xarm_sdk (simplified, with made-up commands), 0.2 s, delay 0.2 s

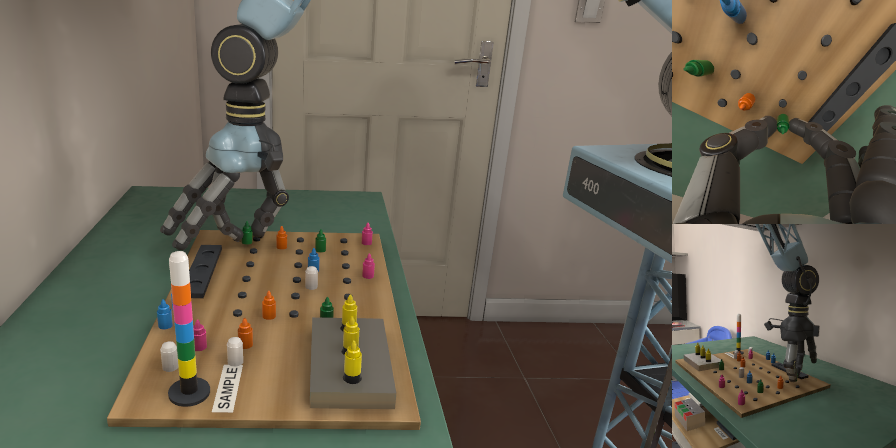R 632 -283 49, 3 1 -100, 94 34 3, 14, tips 0 -21 175, 30 118 162, 0 16 178, -30 119 162. Camera 679 599 425, -20 -90 -39, -98 21 3
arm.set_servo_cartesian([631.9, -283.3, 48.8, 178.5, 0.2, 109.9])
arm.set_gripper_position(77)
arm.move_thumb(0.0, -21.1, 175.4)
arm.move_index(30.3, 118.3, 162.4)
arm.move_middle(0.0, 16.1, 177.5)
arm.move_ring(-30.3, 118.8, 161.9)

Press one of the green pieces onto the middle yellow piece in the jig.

arm.set_servo_cartesian([612.6, -215.3, 77.3, 178.4, 0.2, 107.8])
arm.set_gripper_position(3)
arm.move_thumb(0.0, -13.8, 172.8)
arm.move_index(30.3, 106.1, 170.6)
arm.move_middle(0.0, 6.8, 174.1)
arm.move_ring(-30.3, 105.8, 170.5)
